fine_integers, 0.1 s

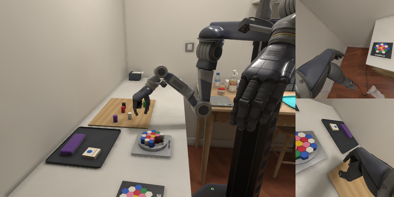R 401 -369 96, 1 0 -100, 95 -30 1, 19, tips 15 23 124, 15 71 126, 6 44 74, -10 40 66, -21 39 59. L 559 240 353, 0 0 -100, -100 0 0, 96, tips 15 12 123, 21 -106 124, 4 -106 125, -13 -107 122, -28 -104 102. Base. Camera 957 401 522, -58 -74 -34, -79 62 -1
40080,-36912,9636,25318,18477,84,1935,1529,2275,12441,1545,7063,12592,620,4356,7376,-987,4004,6589,-2106,3893,5937,55882,24020,35264,22198,-22194,-15,9600,1508,1200,12309,2107,-10565,12424,401,-10619,12530,-1251,-10691,12154,-2811,-10437,10222,0,0,0

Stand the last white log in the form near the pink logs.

39880,-39375,9698,26617,16550,60,1897,1534,2283,12442,1537,7035,12587,610,4285,7335,-970,3998,6520,-2077,3886,5942,55873,24029,35267,22204,-22201,-10,9600,1509,1200,12309,2107,-10565,12424,401,-10619,12530,-1251,-10691,12154,-2811,-10437,10222,1,7,3
